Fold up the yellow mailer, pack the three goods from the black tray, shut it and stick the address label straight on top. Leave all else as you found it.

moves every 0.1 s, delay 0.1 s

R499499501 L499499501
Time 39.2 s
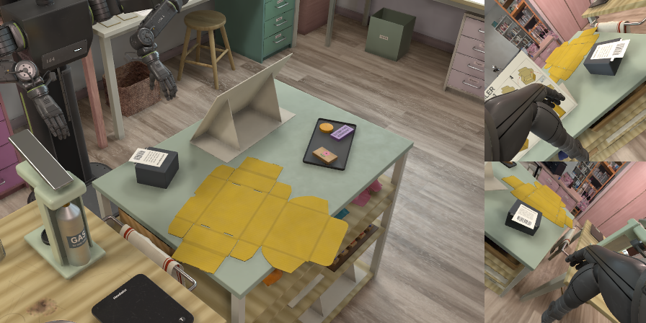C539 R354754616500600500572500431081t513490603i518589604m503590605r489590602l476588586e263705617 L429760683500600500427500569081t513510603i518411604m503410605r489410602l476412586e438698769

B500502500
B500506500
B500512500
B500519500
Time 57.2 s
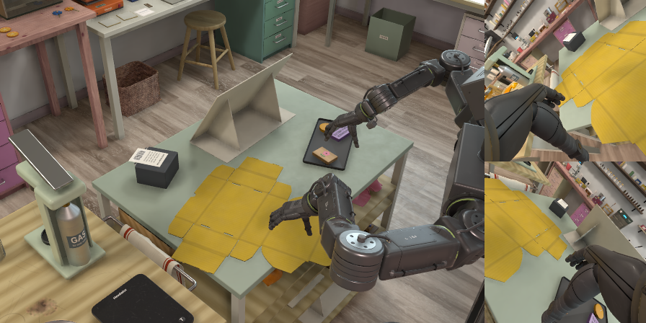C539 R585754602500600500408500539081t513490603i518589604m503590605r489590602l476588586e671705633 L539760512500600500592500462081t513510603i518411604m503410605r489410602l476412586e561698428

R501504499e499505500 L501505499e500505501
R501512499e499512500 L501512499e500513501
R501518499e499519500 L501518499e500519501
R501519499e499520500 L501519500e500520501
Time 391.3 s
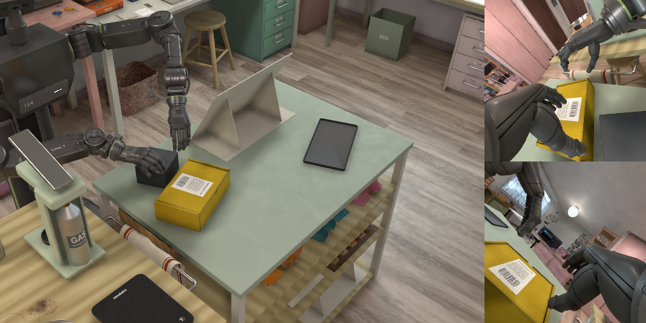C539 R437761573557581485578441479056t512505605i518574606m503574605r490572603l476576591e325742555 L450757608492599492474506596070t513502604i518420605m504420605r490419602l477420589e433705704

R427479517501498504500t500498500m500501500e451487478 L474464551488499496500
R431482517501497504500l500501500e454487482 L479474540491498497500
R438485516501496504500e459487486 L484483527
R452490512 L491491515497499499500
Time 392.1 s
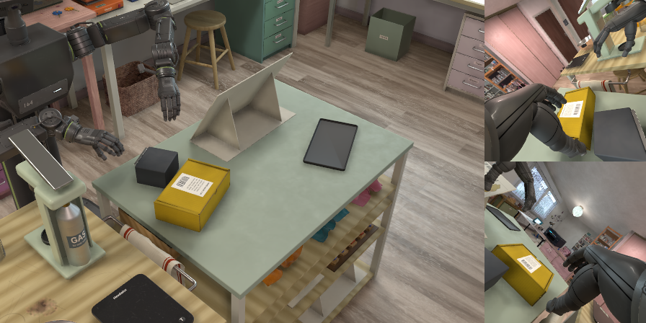C539 R405752581553584488582446482060t512503605i518576605m503576605r490576602l476577591e302736545 L442745625497597477473521594070t513502604i518420605m504420605r490419602l477420589e426705731

hold
hold
hold
hold
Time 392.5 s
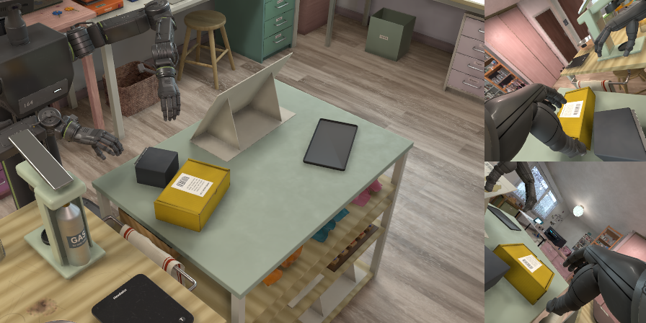C539 R405752581553584489582446482060t512503605i518576605m503576605r490576602l476577591e301735545 L442745626497597478473521594070t513502604i518420605m504420605r490419602l477420589e426705731

hold
hold
hold
hold
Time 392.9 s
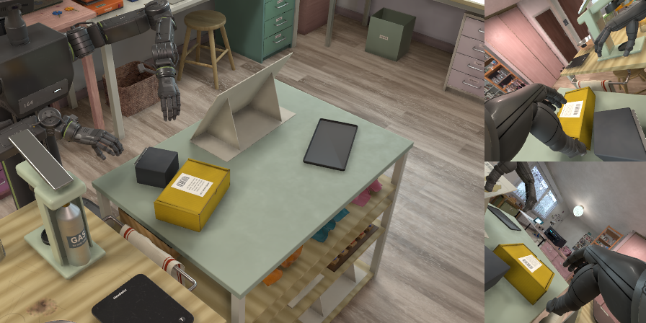C539 R405752581553584489582446482060t512503605i518576605m503576605r490576602l476577591e301735545 L442745626497597478473521594070t513502604i518420605m504420605r490419602l477420589e426705731

done
